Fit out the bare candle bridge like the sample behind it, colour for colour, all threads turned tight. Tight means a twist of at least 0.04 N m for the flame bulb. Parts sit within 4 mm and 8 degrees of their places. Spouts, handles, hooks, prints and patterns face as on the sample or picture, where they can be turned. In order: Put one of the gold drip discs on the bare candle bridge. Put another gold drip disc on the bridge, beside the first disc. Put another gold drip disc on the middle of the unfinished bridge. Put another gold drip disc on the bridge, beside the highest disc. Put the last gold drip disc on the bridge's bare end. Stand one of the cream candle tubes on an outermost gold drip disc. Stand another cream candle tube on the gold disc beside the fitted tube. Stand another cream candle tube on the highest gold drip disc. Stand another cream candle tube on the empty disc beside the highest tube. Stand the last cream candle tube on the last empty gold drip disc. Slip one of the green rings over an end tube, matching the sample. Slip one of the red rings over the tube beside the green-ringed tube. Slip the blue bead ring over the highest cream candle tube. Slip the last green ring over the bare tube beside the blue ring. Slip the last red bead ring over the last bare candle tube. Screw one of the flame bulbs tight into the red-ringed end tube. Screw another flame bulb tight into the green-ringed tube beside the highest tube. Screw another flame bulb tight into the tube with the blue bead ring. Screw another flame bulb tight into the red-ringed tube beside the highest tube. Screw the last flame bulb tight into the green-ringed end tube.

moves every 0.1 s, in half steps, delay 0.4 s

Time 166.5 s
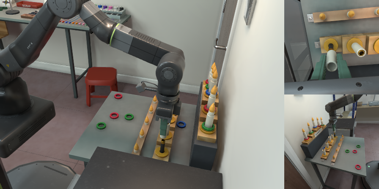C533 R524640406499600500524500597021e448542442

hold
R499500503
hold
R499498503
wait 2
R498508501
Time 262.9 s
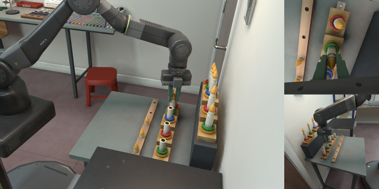C533 R537642459500600500600500497018e453545469

R496500500500606500500
R496500500500566500500
R496500500500526500500
hold
hold
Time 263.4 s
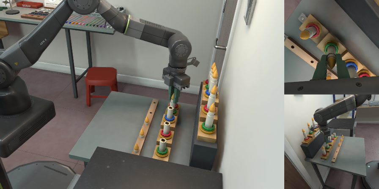C533 R537642458501600500540500408017e452545469

R498498501500502500513
hold
hold
hold
hold
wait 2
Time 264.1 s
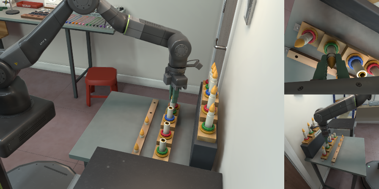C533 R537642458500600500530500405017e452545469

hold
R497476499500466500500
R496452500500430500500
R492438497500412500500
R483440493500408500500
R466456485500406500500
R450476479500404500500
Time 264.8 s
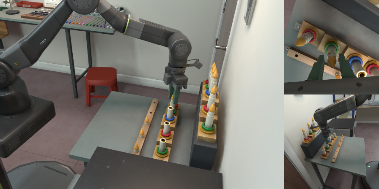C533 R537640458500600500539500408030e452544469

R444496476500404500500
R444512476500404500500
R444524476498404501500
R447530477498404501500
R453538480500404500500
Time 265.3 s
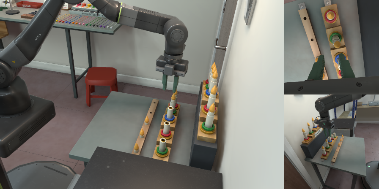C533 R530628455500600500596500470030e444535467

R459544484500404500500
R467550487500404500500
R475556490500406500500
R484556494498414501500
R492546497498428501500
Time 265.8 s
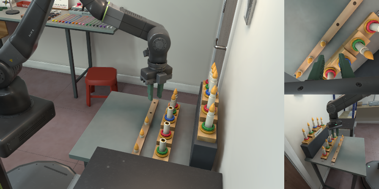C533 R516635449500600500582500557030e437529464

R496526500500456500500
hold
hold
hold
hold
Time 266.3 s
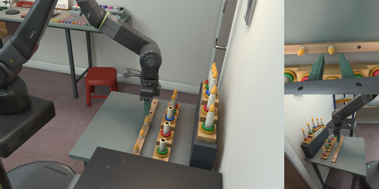C533 R511649446500600500514500599030e440532463

hold
hold
hold
R499500503
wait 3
R499530498
R499560498
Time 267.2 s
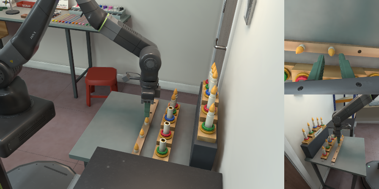C533 R511650447500600500507500600030e441533463

R499562498
R498540501
R496518502
hold
hold
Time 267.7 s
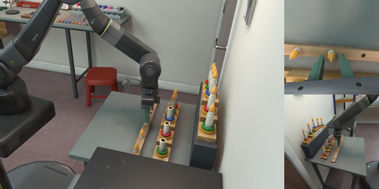C533 R511660446500600500507500600030e446537463

hold
R500500500500500500485
hold
hold
R497498499
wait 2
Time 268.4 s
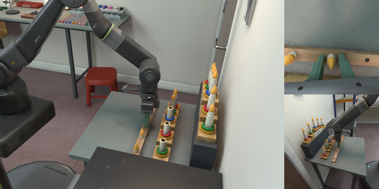C533 R511663446500600500507500600030e447539463

R498488501499482498500
R498472501499448498497
R498456501500422500497
R500448500500408500500
R502446499500400500500
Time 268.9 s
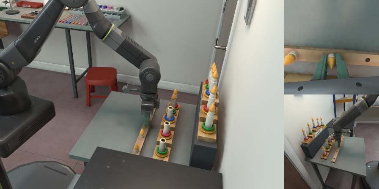C533 R511663446500600500506500600017e446538463

R504446498500398500500
R508448498500398500500
R513450496500398500500
R520452495500398500500
R526456494499398498500
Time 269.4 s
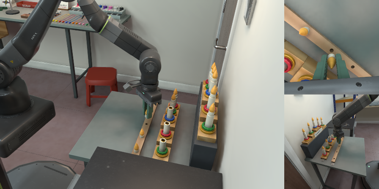C533 R511652446500600500440500580017e442533463

R533464491499398498500
R540472490500400500500
R545478487500400500500
R547482487499398498500
R545488487499402498500
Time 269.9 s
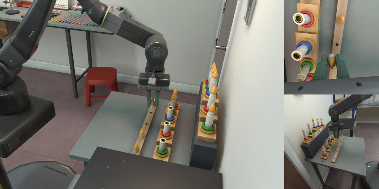C533 R516638445500600500400500496017e439531462

R541494489499408498500
R530498492500432500500
R513498496500468500500
hold
hold
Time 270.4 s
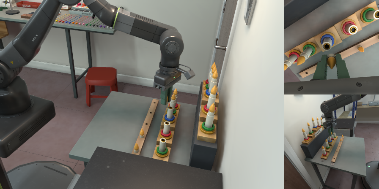C533 R529633442500600500445500416017e445537461

hold
R497504504
R497508504
R496508502
R496508500
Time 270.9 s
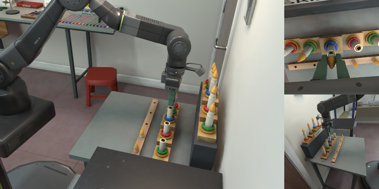C533 R533633441500600500474500404017e448540460

R496510502
R498510501
hold
R496502502500500500497
hold
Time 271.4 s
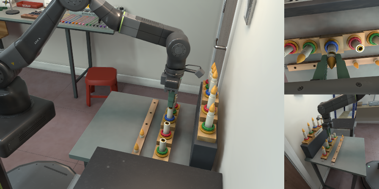C533 R532635441500600500473500404017e449540460

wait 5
R496502502500546500500
R496502502500592500500
R497502504500608500500
R497502504500610500500
R497502504502612499500
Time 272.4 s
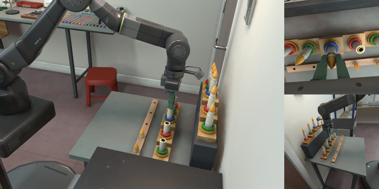C533 R533636441500600500469500405017e449541460

R499502503502612499500
R498502501500610500500
R498502501500610500500
R498502501502612499500
R498502501502612499500
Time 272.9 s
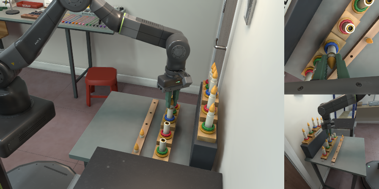C533 R533636441500600500403500476017e449541460

R498502501500610500500
R498502501500610500500
R498502501502612499500
R498502501502612499500
R498502501500610500500
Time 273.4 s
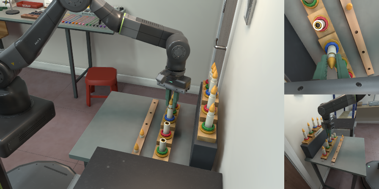C533 R533636441500600500430500571017e449541460

R498500501500610500500
R496500502502612499500
R496500502502612499500
R496500502500610500500
R496500502500610500500
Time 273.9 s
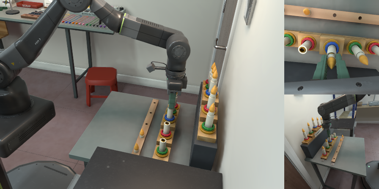C533 R533636441500600500516500599017e449541460

R496500502502610499500
R496500502502610499500
R496500502500610500500
R496500502500610500500
R496500502502610499500
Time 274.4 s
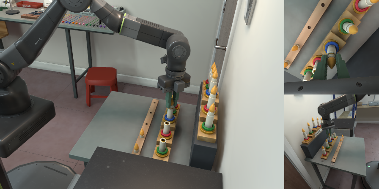C533 R533636441500600500597500526017e449541460

R496500502500610500500
R496500502500610500500
R496500502500602500500
R496500502500564500500
R496500502500524500500
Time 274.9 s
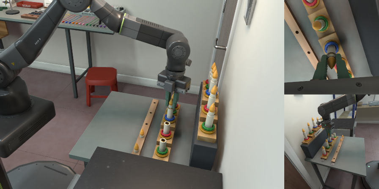C533 R533636441500600500572500430017e449541460

hold
hold
R496500502500498500510
hold
hold
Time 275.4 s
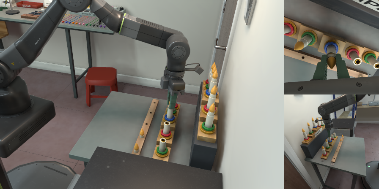C533 R533636441500600500519500402017e449541460

hold
R498498501500492500500
R498498501500454500500
R500500500500412500500
R500500500499394498500
R497498499499390498500
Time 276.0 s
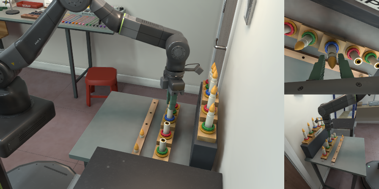C533 R532637441500600500520500402027e449541460

R496496500500390500500
R498498501500390500500
R500498500500390500500
R498498501500390500500
R498498501500390500500
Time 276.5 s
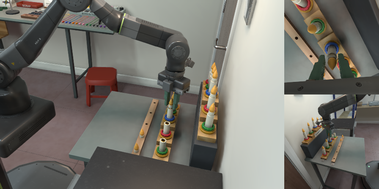C533 R533637441501600500582499442027e449541460

R498498501500390500500
R498500501500388500500
R497500499500388500500
R497498499499390498500
R498498501499390498500
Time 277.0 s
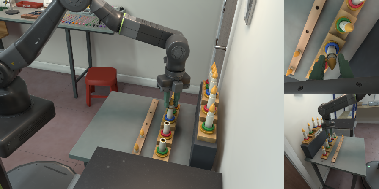C533 R533636441500600500586500551027e449541460

R498498501498390501500
R498498501498390501500
R498498501500390500500
R498498501500390500500
R500498500500390500500
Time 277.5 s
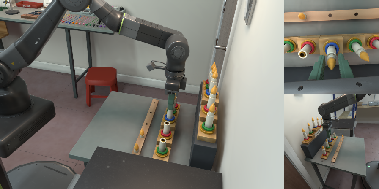C533 R533636441501600500509499600027e449541460

R500498500499398498500
R497498499499436498500
R496498500500476500500
hold
hold
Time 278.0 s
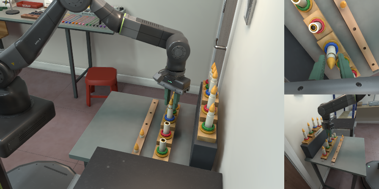C533 R533636441500600500419500558027e449541460

R500498500500502500487
hold
hold
hold
hold
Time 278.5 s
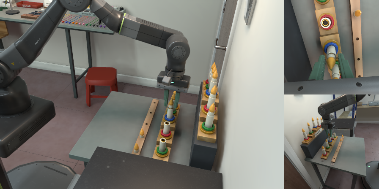C533 R533636441500600500405500532027e449541460

hold
R496498502499508498496
R496498502500546500500
R496498502500586500500
R496498502500606500500
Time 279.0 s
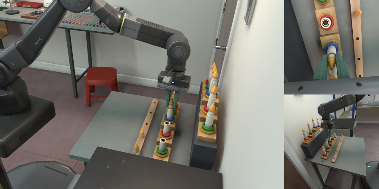C533 R533636441500600500406500533017e449541460

R496498502500610500500
R496498502500612500500
R496498502500612500500
R496498502500610500500
R496498502500610500500
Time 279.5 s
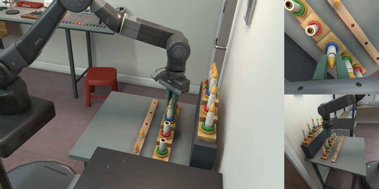C533 R533636441500600500445500583017e449541460

R496498502500612500500
R496498502500612500500
R496498502500610500500
R497498504500610500500
R497498504500610500500
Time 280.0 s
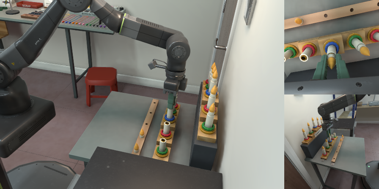C533 R533636441500600500545500590017e449541460

R497498504502610499500
R497498504502610499500
R497498504500612500500
R497498504500612500500
R497498504502610499500
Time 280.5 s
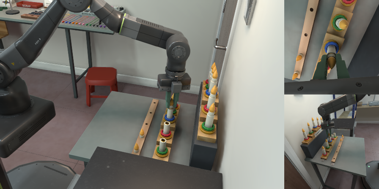C533 R533637441500600500600500496017e449541460

R499498503502610499500
R499498503502604499500
R499498503500564500500
R499498503500522500500
hold
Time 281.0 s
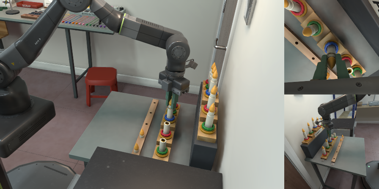C533 R533637441500600500547500412017e449541460

hold
R499498503502500499510
hold
hold
hold
hold
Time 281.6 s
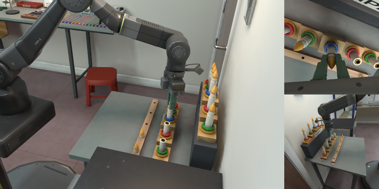C533 R533637441500600500520500402017e449541460

hold
R497498499500492500500
R497498499500454500500
R498498501499412498500
R498500501499394498500
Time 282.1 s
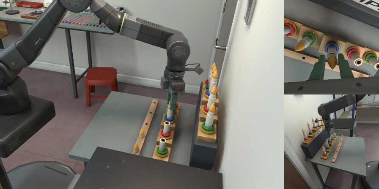C533 R533637441500600500520500402027e449541460

R498500501500390500500
R497500499498388501500
R497498499500390500500
R496496502500390500500
R498498501500390500500
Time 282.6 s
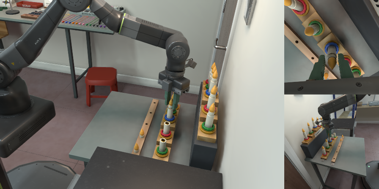C533 R533637441500600500582500442027e449541460

R498500501500390500500
R498500501500390500500
R498498501500390500500
R498498501500390500500
R497498499499390498500
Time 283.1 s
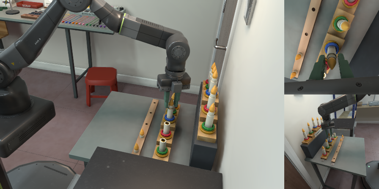C533 R533637441500600500595500532027e449541460

R497498499499388498500
R498498501500388500500
R498498501498390501500
R498498501498390501500
R498498501500390500500
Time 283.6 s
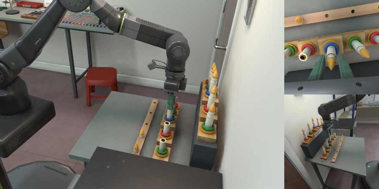C533 R533637441501600500520500598027e449541460

R498500501500390500500
R497498499500398500500
R498498501500436500500
hold
R498500501499496498500
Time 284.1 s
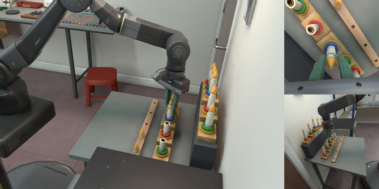C533 R533637441500600500425500566027e449541460

hold
hold
R497498499500502500487
hold
hold
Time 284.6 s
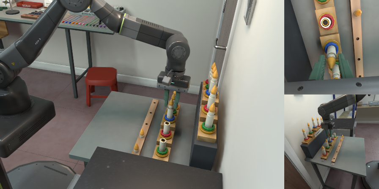C533 R533637441500600500405500532027e449541460

R498498501
hold
hold
R498498501500506500496
R498498501500546500500
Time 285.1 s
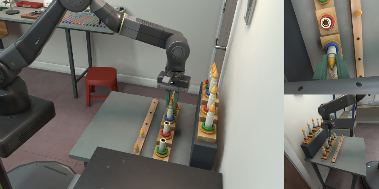C533 R533637441500600500406500533017e449541460

R498498501502588499500
R496498502502606499500
R496498502500610500500
R496498502500610500500
R496498502502610499500
R496498502502610499500
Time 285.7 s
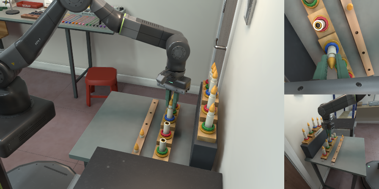C533 R533637441500600500429500570017e449541460

R496498502502610499500
R496498502502610499500
R496498502502610499500
R496498502502610499500
R497498504502610499500
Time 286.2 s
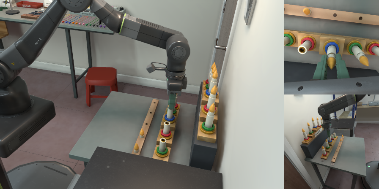C533 R533637441500600500515500599017e449541460

R497498504500612500500
R497498504500612500500
R497498504502610499500
R497498504501610497500
R497498504500610500500
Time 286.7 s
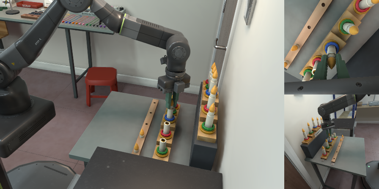C533 R533637441500600500593500537017e449541460

R497498504500610500500
R499498503499610498500
R499498503500602500500
R499498503500564500500
hold
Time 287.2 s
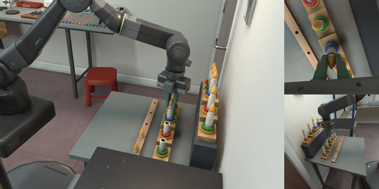C533 R533637441500600500571500430017e449541460

hold
R499498503500500500500
hold
R499498503499500498510
hold
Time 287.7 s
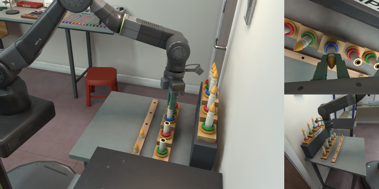C533 R533637441500600500519500402017e449541460

R499498503500498500500
hold
hold
hold
R497498499500492500500
R497498499500454500500
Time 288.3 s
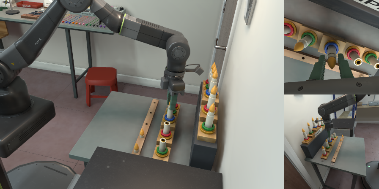C533 R533637441500600500519500402027e449541460

R498498501500412500500
R498498501500394500500
R498498501500390500500
R497498499500390500500
R498498501500390500500
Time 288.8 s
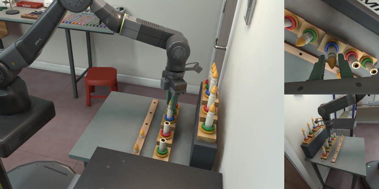C533 R533637441500600500542500409027e449541460

R498500501500390500500
R498500501500388500500
R497498499500388500500
R497498499500390500500
R498498501500390500500
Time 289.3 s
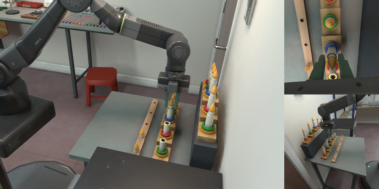C533 R533637441500600500600500491027e449541460

R498498501500390500500
R498498501500390500500
R497498499500390500500
R498500501500390500500
R498500501500390500500
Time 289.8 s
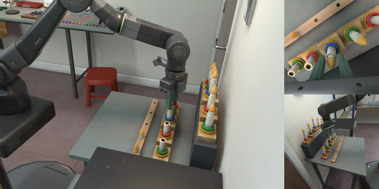C533 R533637441500600500558500582027e449541460

R498498501500390500500
R497498499500390500500
R498498501499390498500
R498498501499398498500
R498498501500436500500
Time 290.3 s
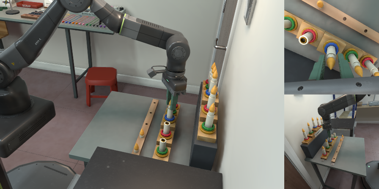C533 R533637441500600500459500591027e449541460

R497498499500476500500
R497500499500496500500
R498498501
R498498501500502500488
R498498501
